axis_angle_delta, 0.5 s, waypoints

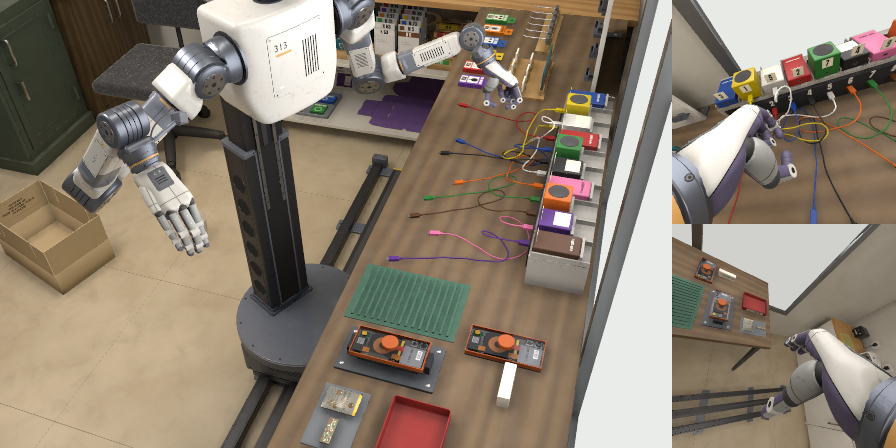R 359 -479 372, 0 0 -100, 100 0 0, 96, tips 15 -12 123, 21 106 124, 4 106 125, -13 107 122, -28 104 102. L 317 558 126, 16 -30 -94, -80 -60 6, 11, tips 17 -28 106, 17 -66 108, 6 -44 74, -10 -40 66, -21 -39 59. Base. Camera 1319 -883 1237, -58 47 -66, 67 74 -6

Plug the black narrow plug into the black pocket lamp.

right position: 0.0 0.0 0.0; rotation: -0.93 0.28 0.24 0.1
left position: -3.8 -6.7 -3.0; rotation: 0.00 -0.04 -1.00 46.2; gripper: 1.2; thumb: -0.1 0.0 0.0; index: 0.0 0.0 0.0; middle: -0.1 0.0 0.0; ring: 0.0 0.0 0.0; little: 0.0 0.0 -0.1
base: 0.0 0.0 0.0
